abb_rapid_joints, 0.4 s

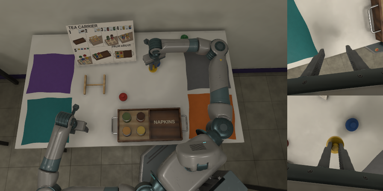R joints 95 47 -88 101 94 -95 69, 613 -278 129, 1 0 -100, -25 -97 0, 21. L joints 98 54 -87 108 97 -97 7, 570 314 159, 0 0 -100, -74 -67 0, 67. Torso joints 636. Base. Camera 170 171 1417, 24 -20 -95, -64 -77 0
T_ROB_R: MoveAbsJ [94.6,47.2,-87.6,101.2,93.7,-94.6,68.8], vmax, fine, tool0;
T_ROB_R: g_MoveTo 20.6;
T_ROB_L: MoveAbsJ [97.9,54.1,-86.9,108.1,97.2,-97.4,6.5], vmax, fine, tool0;
T_ROB_L: g_MoveTo 67.3;
Set_torso [636.2];
Set_base [0.0,0.0,0.0];

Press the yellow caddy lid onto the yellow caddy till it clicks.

T_ROB_R: MoveAbsJ [96.4,42.0,-85.5,115.9,98.0,-95.4,83.3], vmax, fine, tool0;
T_ROB_R: g_MoveTo 0.1;
T_ROB_L: MoveAbsJ [97.8,54.1,-86.9,108.1,97.1,-97.3,6.5], vmax, fine, tool0;
